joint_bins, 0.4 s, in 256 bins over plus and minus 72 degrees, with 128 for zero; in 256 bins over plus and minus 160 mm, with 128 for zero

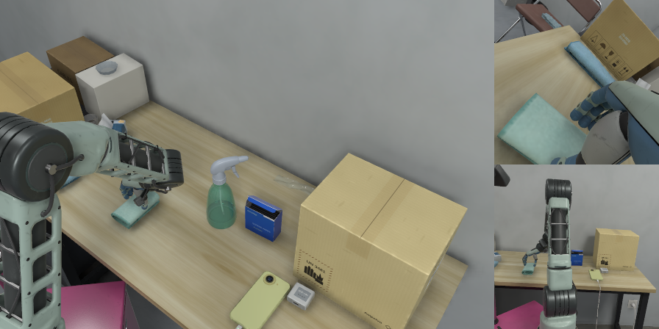R joints -59 15 -3 124 60 53 -126, 421 386 47, -8 7 -99, -73 67 11, 45, tips 12 10 105, 18 68 105, 3 68 105, -10 69 102, -23 70 92. Camera 618 -476 976, 9 72 -69, 99 -12 0

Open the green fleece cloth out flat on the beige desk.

129 132 129 130 132 125 122 91 128 130 128 128 122 128 128 123 128 128 124 128 128 123 128
